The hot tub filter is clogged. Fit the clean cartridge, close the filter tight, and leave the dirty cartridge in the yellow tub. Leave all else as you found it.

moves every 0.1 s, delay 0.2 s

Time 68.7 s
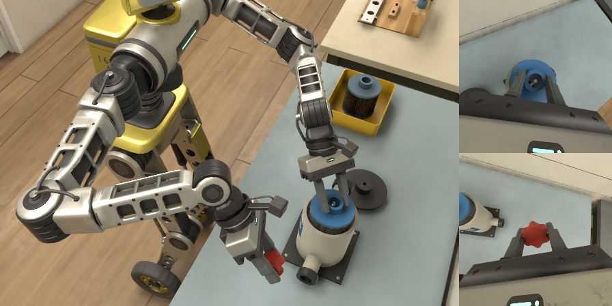C551 R527704344551580468489469405044e429676357 L565733393525575439408500461039e547703497

L500515500
L499510500
L500505501
hold
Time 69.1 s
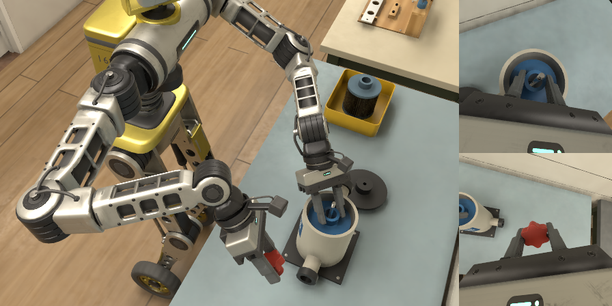C551 R527704344551580468489469405044e429676357 L565742393525575439408500461039e546707498

hold
L500502500500500500519
hold
hold
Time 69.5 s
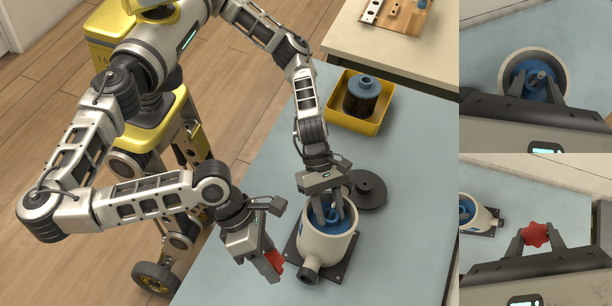C551 R527704344551580468489469405044e429676357 L565743393525575439408500461041e546707498

hold
L500490500
L500473500
L503459504500499500503
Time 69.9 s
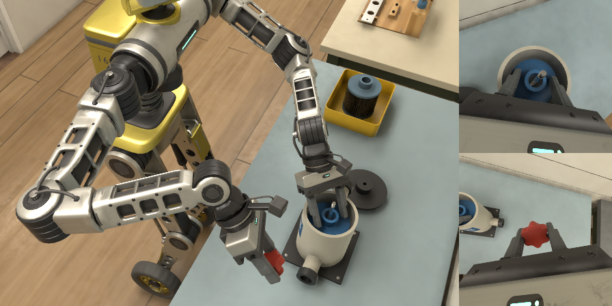C551 R527704344551580468489469405044e429676357 L565742393525575439408500461058e546706498

L507454511500497500500
L515460522500496500505
L523474534499496500500
L528490542499496499503
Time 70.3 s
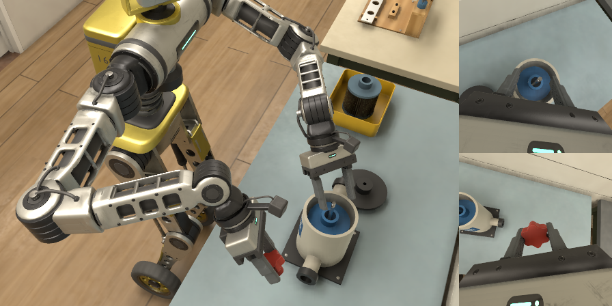C551 R527704344551580468489469405044e429676357 L569724398528575440409500458065e551699501

L530504545499496499500
L529514543499496500503
L528521541500496500500
L526528539500496500504
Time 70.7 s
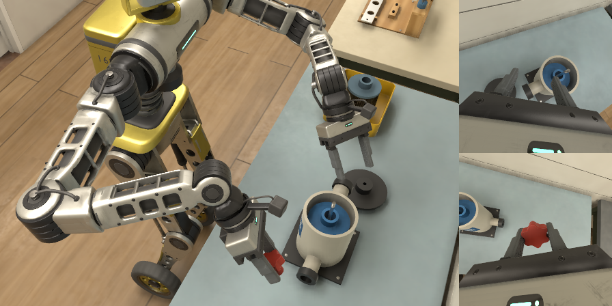C551 R527704344551580468489469405044e429676357 L581724417532574441412500452071e556701519

L524533536499496500500
L521538532499496499503
L518544527499496499500
L513545520499496500500
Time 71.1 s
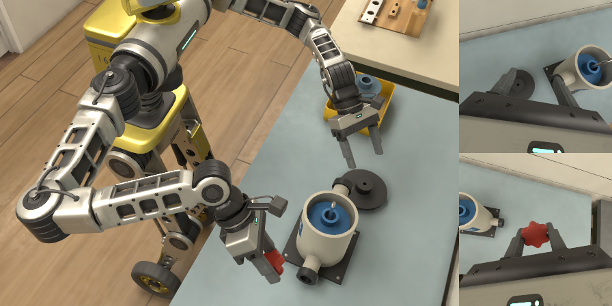C551 R527704344551580468489469405044e429676357 L592738433536573442415500447078e555708534

L508542512500497500500
L504530505500498499500
L501513501
L500502500500499500503
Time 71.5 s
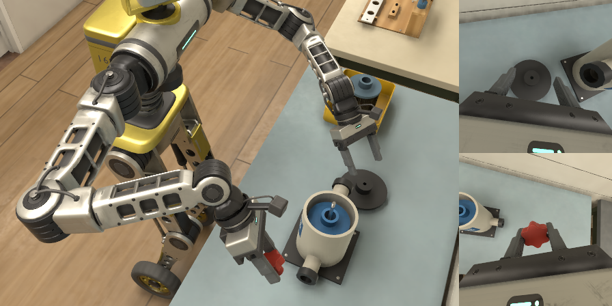C551 R527704344551580468489469405044e429676357 L596755439539572443418500443078e551715539

hold
hold
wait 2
L504512495500500500492
L507523490500500500485
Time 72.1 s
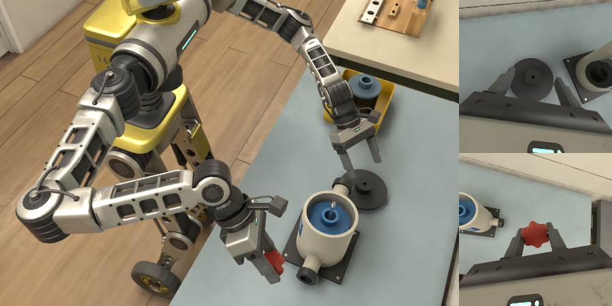C551 R527704344551580468489469405044e429676357 L596756439540572443418500443081e551716539

L505528491
L503527495
L502522498
L501516499
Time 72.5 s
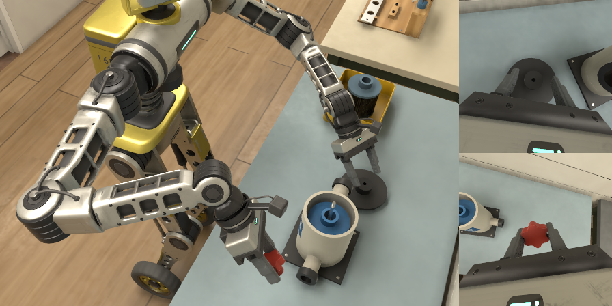C551 R527704344551580468489469405044e429676356 L598765436539573444418500443066e549719533

L501508499
hold
L500499500
L500500500500500500460
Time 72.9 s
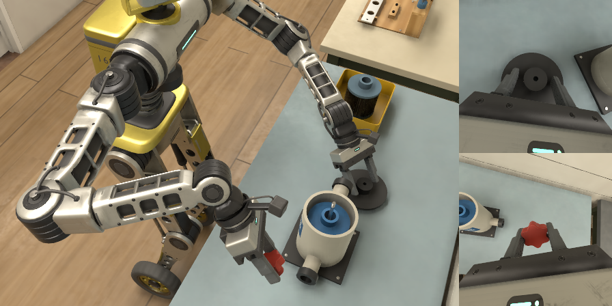C551 R527704344551580468489469405044e429676356 L599771435540572444418500443066e548721532

L500500500500500500460
L500500500500500500460
L500500500500500500490
L500500500500500500490
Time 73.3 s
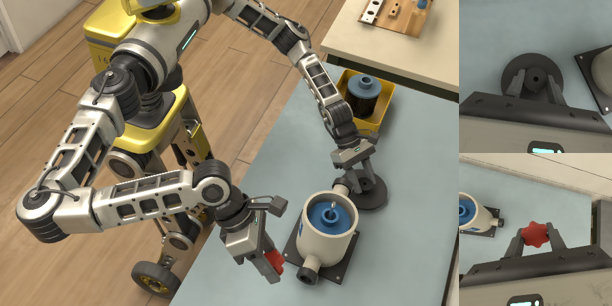C551 R527704344551580468489469405044e429676357 L599771435540572444418500443043e548721532

L500500500500500500490
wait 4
L500484500
L500466500
L501453500
L500449500
L499447499500501500500
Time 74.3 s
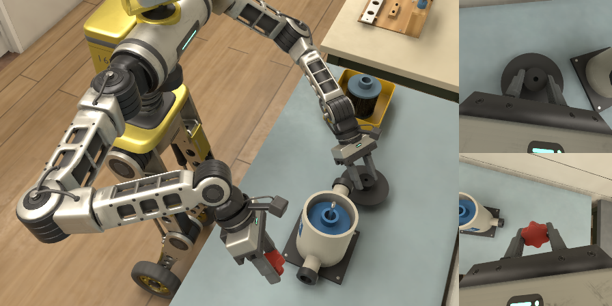C551 R527704344551580468489469405044e429676357 L599762436540573444418500443043e550717534

L499447499499502500500
L497448496499503500500
L495449493500504500500
L491450488500504500500
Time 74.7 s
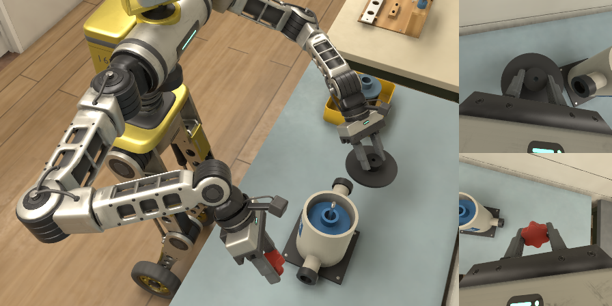C551 R527704344551580468489469405044e429676357 L598739435539572442417500444043e555708534

L487452484500504500500
L481459477500504500500
L477465471500504500500
L473474466500503500500
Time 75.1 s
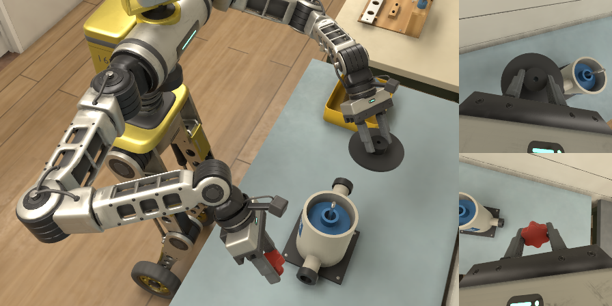C551 R527704344551580468489469405044e429676356 L594717429535572441414500449043e558698527

L470483463500504500500
L468494461500504500500
L468501460499504499500
L468509460499504500500
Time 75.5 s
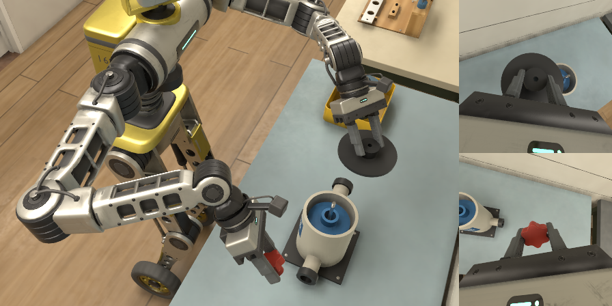C551 R527704344551580468489469405044e429676357 L581708414531573439411500455043e557693512

L470514464500504500500
L477518472500503500500
L485517481
L492511491499501500500
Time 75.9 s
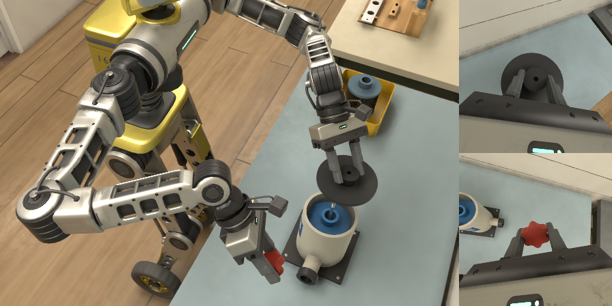C551 R527704344551580468489469405044e429676357 L568713397528573437408500460043e552694499

hold
hold
hold
L500506500
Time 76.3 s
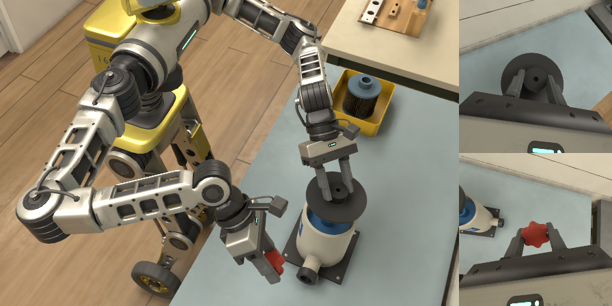C551 R527704344551580468489469405044e429676357 L565717393527572436408500461043e550696498

L500512500
L500517501
L500517501
L500518500
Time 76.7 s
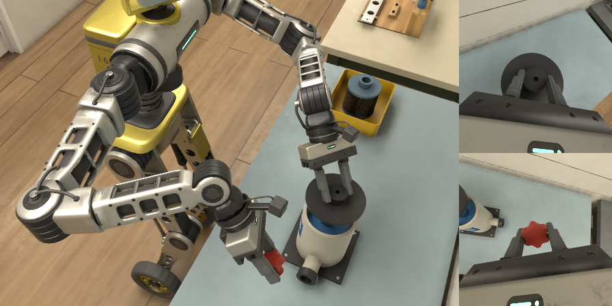C551 R527704344551580468489469405044e429676357 L565720393527572436408500461043e550698499

L500518500
L500516500
L500514501
L500512500
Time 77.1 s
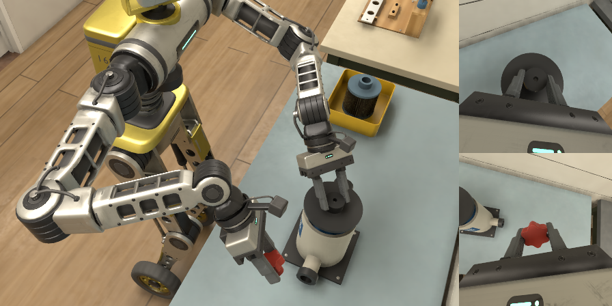C551 R527704344551580468489469405044e429676357 L565728393527572436408500461043e549702499

L499509500
L499505500
hold
hold
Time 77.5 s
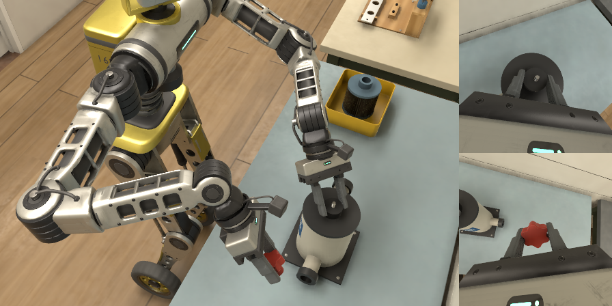C551 R527704344551580468489469405044e429676357 L565733393527572436408500461043e548704500

L500500500
hold
hold
hold
L500500500500500500524
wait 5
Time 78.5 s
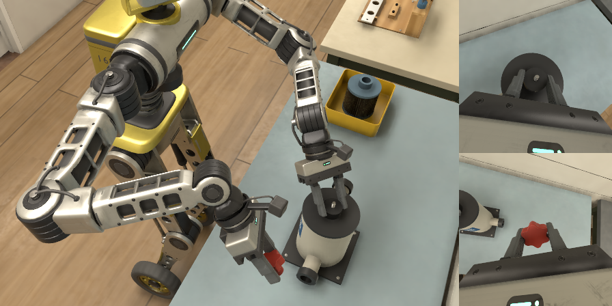C551 R527704344551580468489469405044e429676357 L565733393527572436408500461057e548704500

L500494500
L500481501500499500500
R503501505501500501500 L501467503500498501500
R511504517503500505500 L504458506501497501500
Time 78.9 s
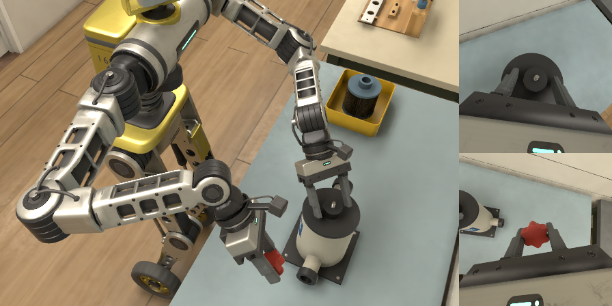C551 R527704344551580468489469405044e429676357 L565731393527572436408500461067e549702499

R521506528505500509500 L508455511501497500500
R527508535507500511500 L512457517501497500500
R529509539508500512500 L517463525501496500500
R530510541508500512500 L521471532500496500500
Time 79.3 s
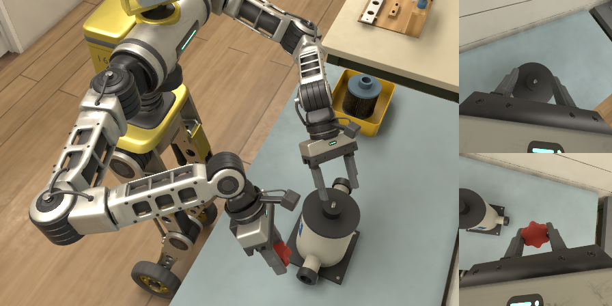C551 R534706352544586473492474404044e444675355 L567713397530573438410500457067e552693501

R530510541507500512500 L525480537500497501500
R529510541507500512500e553495512 L527489539501497501500
R529511540508500512500e553494517 L527497540501497500500
R529512540508500512500 L527504541500496500500
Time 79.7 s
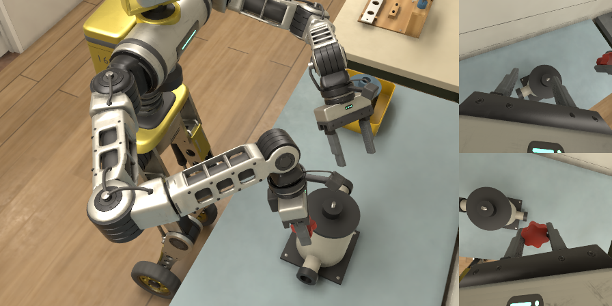C551 R547710371526595483496484401044e468673358 L577701412532573440412500452067e558689513

R528513539508500512500 L527509541500496500500
R525514536507500511500 L527513540501497500500
R519515528506500508500 L524513536501497501500
R511518517504500505500 L519513529501497501500
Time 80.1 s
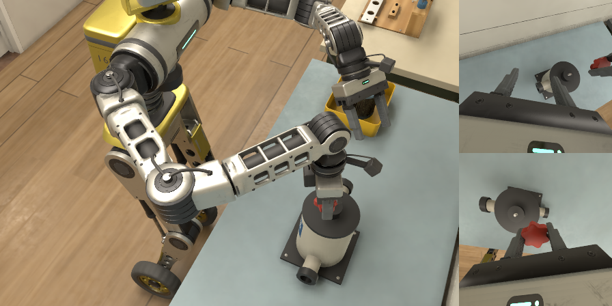C551 R559716388507600495497495400044e490673369 L589704430536574443415500447067e560692529

R505518507 L513510520
R502515502500500501500 L506505509500499500500
R500513500
R500512499
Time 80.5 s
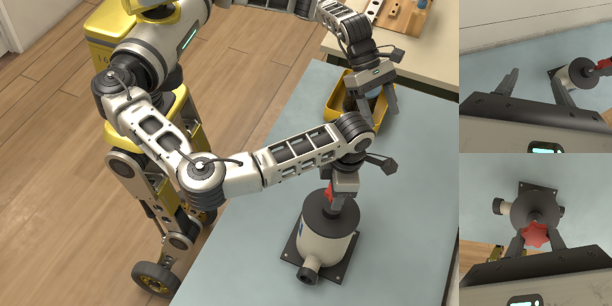C551 R563723395500600500498500400044e495676373 L596708441537574444417500444067e559695537

R499511500
hold
hold
R498502500501522500500
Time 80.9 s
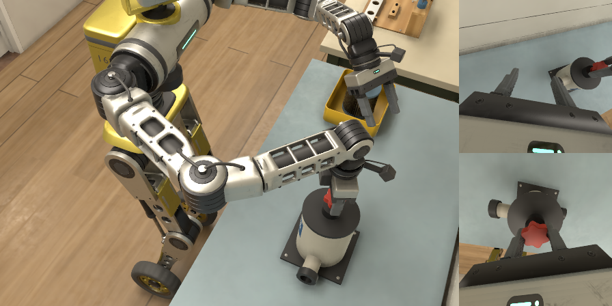C551 R564728394500600500497500400044e495678373 L597708441537574444417500444067e559695537

R498502500501544500500
R498502500501552500500
R498502500501553500500
R498502500501554500500
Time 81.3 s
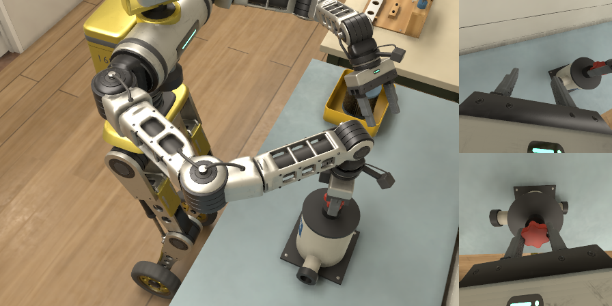C551 R564728395500600499457500410044e495678373 L597708442537574444417500444067e559695537

R498502500501554499500
R498502500501554499500
R498501500501553499500
R498502500501553499500
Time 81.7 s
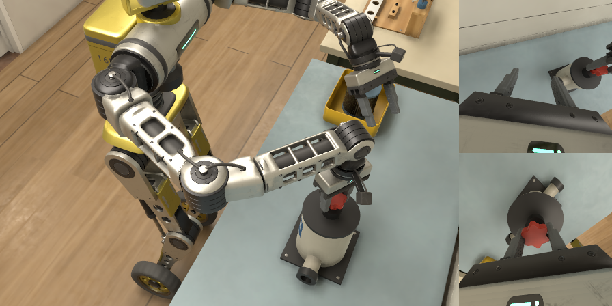C551 R564728395500600499405500469044e495679373 L597708441537574444417500444067e559695537

R498502500501554499500e498499498 Le500500501
R498502500500554499500
R498502500500553499500
R498502500500553499500
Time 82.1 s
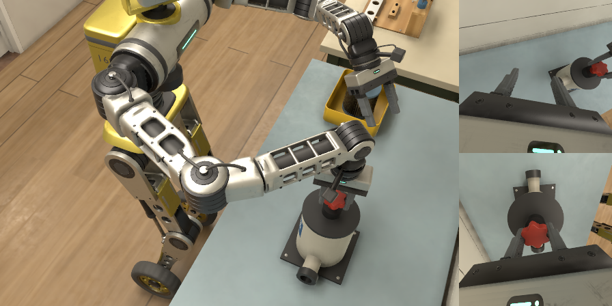C551 R564728395499600500412500547044e496678373 L597708441537574444417500444067e559695537

R498502500500554499500
R498501500500554499500
R498501500500553499500
R498501500500553499500
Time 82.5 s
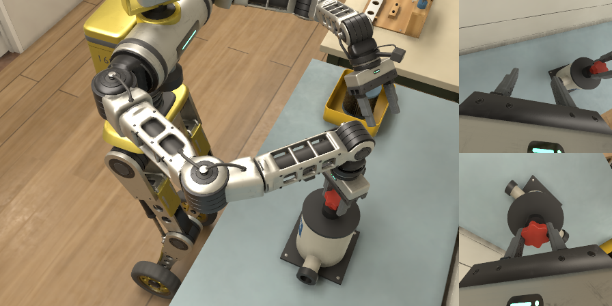C551 R564728395500600500473500596044e496679373 L597708441537574444417500444067e559695537

R498501500500554499500
R498501500500554499500
R498501500500553499500
R498501500500553499500
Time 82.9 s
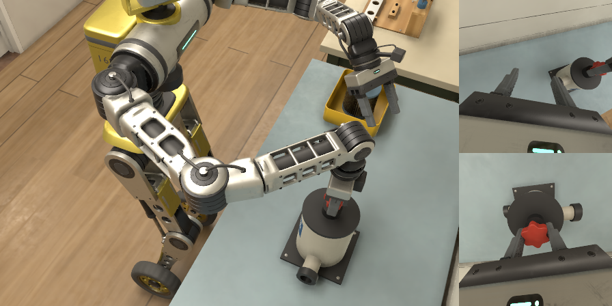C551 R564728394500600500551500586044e495679373 L597708441537574444417500444067e559695537

R498502500500554499500
R498502500500554500500
R498502500500553500500e499500499
R498501500500553500500
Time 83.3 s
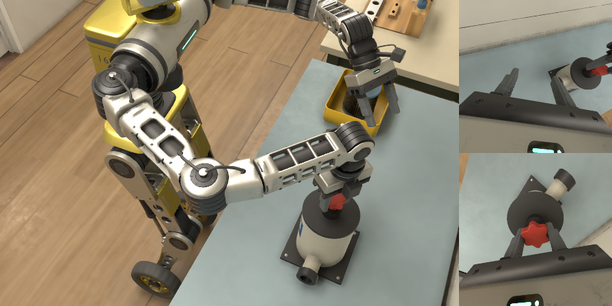C551 R564728394500600500597500523044e495680373 L597708441537574444417500444067e559695537

R498501500500550500500
R498501500500531500500
R498501500500511500500
hold
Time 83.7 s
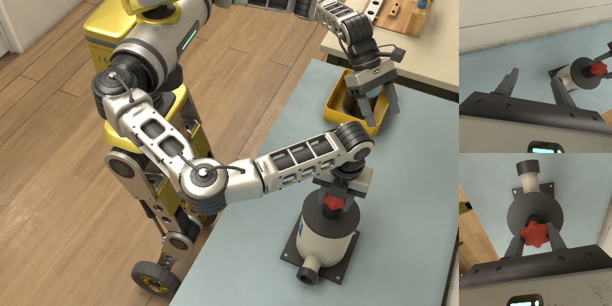C551 R564728394500600500588500452044e495680373 L597708441537574444417500444067e559695537

hold
R500500500
hold
hold
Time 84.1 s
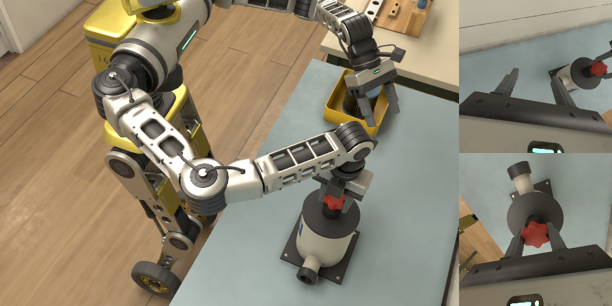C551 R564728394500600500586500449044e495680373 L596708441537574444417500444067e559695537

hold
R499500500500500500519
hold
R500500500
hold
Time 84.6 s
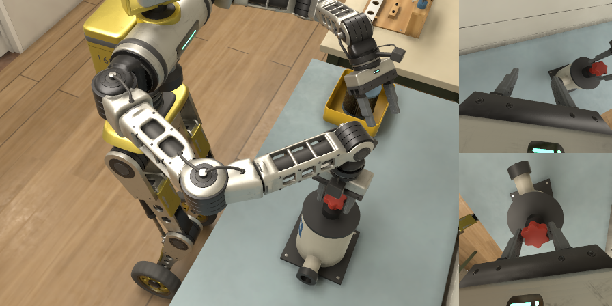C551 R564728394500600500586500449063e495680373 L596708441537574444417500444067e559695537

R500500500500499500500
R500500500500482500500
R499501500500461500500
R499501500500450500500
R499500500500448500500
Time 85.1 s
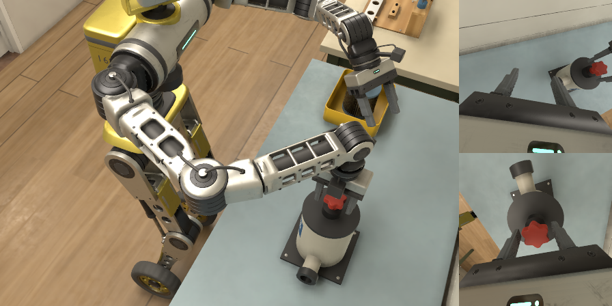C551 R564728394500600500594500466063e495680373 L596708441537574444417500444067e559695537

R500500500500448500500
R500500500500447499500
R500500500500447499500
R500499500499447500500
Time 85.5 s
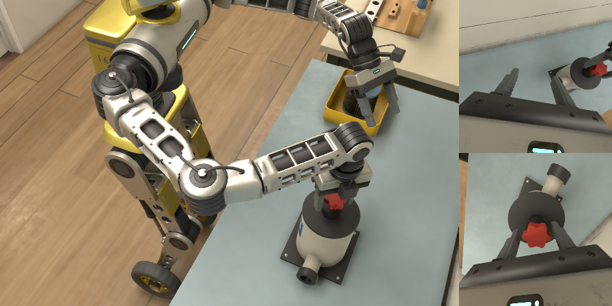C551 R563728394500600500590500543063e495680373 L596708441537574444417500444067e559695537

R500499500499447500500
R500500500500447500500 L500500501
R500500500500448500500
R500500500500448500500
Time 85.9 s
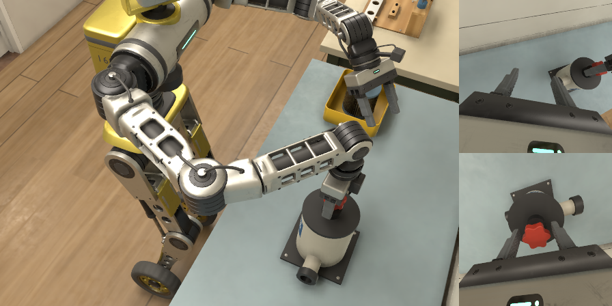C551 R563728395500600500531500595063e495679373 L596708441537574444417500444067e559695537

R500500500500447500500
R500500500499447500500
R500500500499447500500
R500500500500447500500
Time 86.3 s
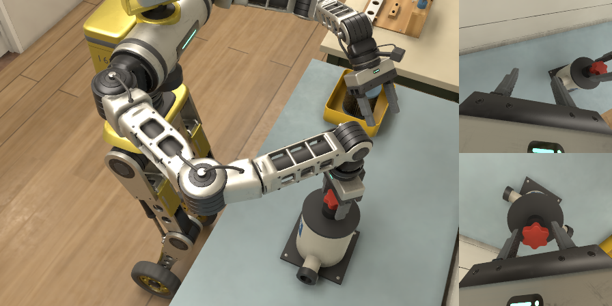C551 R563728395500600500453500588063e495679373 L596708442537574444417500444067e559695537

R500500500500448500500
R500500499500448500500
R500500500500447500500
R500500500499447500500
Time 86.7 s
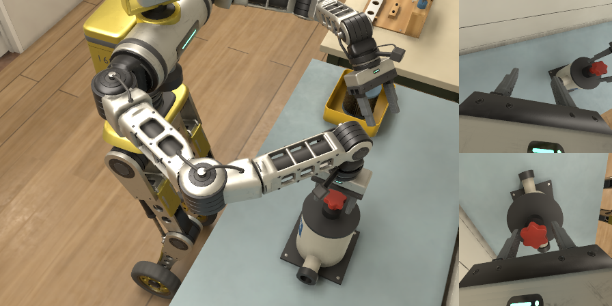C551 R563728395500600500404500527063e495679373 L596708442537574444417500444067e559695537

R500500500499447500500
R500500500500447500500
R501500500500447501500
R500500500500448500500
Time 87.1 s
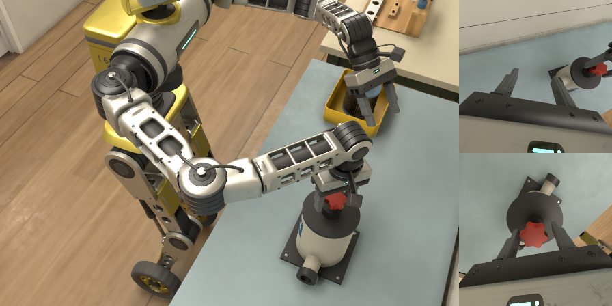C551 R563728394500600500414500449063e495679372 L596708442537574444417500444067e559695537

R500499500500448500500
R500499500499449500500
R500500500499465500500
R500500500500486500500
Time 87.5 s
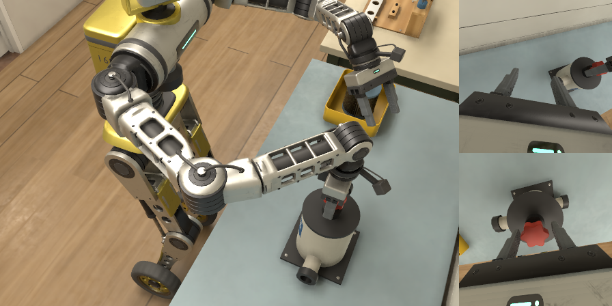C551 R563728394500600500476500403063e495679373 L596708442537574444417500444067e559695537

hold
hold
hold
hold
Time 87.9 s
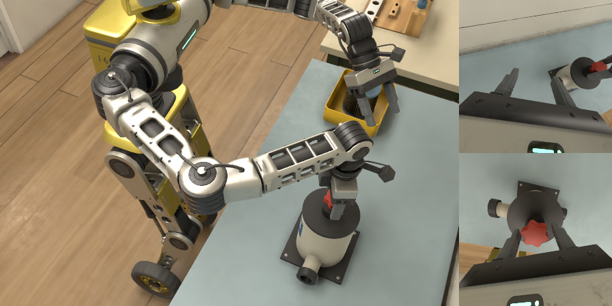C551 R563728394500600500498500400063e495679373 L596708442537574444417500444067e559695537

hold
R501500500
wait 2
R500500500500500500460
R500500500500500500460
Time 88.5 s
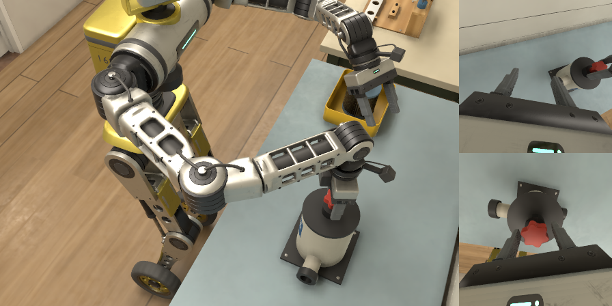C551 R564728394500600500498500400063e495679373 L596708442537574444417500444067e559695537

R500500500500500500460
R500500500500500500490
R500500500500501500490
R500500500500518500490
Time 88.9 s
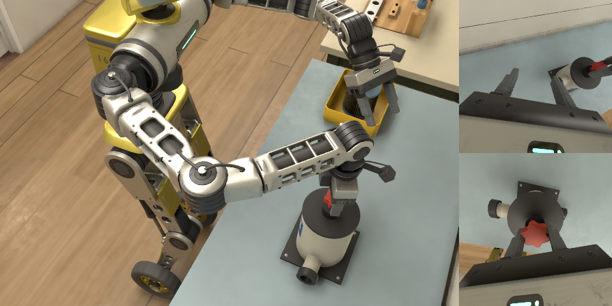C551 R564728395500600500498500400044e495679373 L596708442537574444417500444067e559695537

R500500500500539500500
R500501500500550500500
R500501500500553500500
R500501499500553500500e499497499
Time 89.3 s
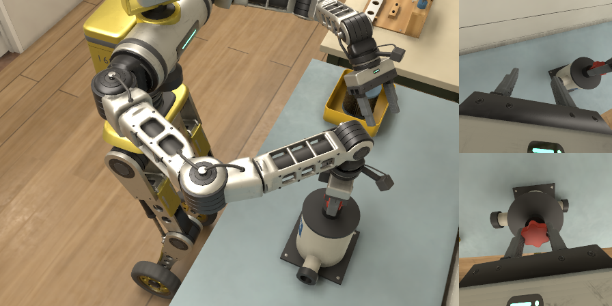C551 R564728395500600500451500413044e495679373 L596708442537574444417500444067e559695537

R500501499500553500500
R500501499500553500500
R500501499500553500500
R500501499500553500500
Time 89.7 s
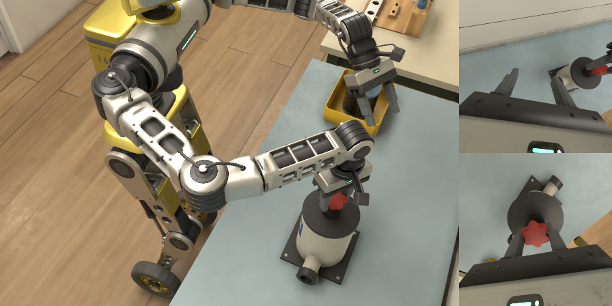C551 R564728395500600500403500475044e495678373 L596708442537574444417500444067e559695537

R500501499500553499500
R499501499500553499500
R499501499500553499500
R499501499500553499500
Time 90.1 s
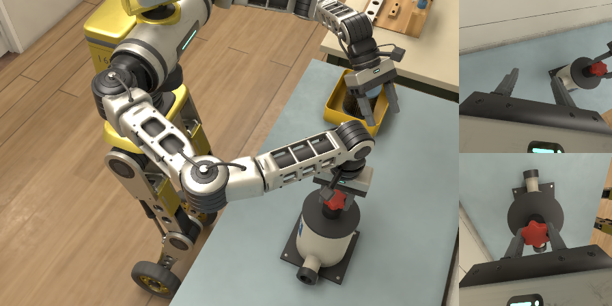C551 R564728395500600500415500553044e496679373 L597708442537574444417500444067e559695537

R499501499500553499500
R499501499500553499500
R499501500500553499500
R499501500500553499500
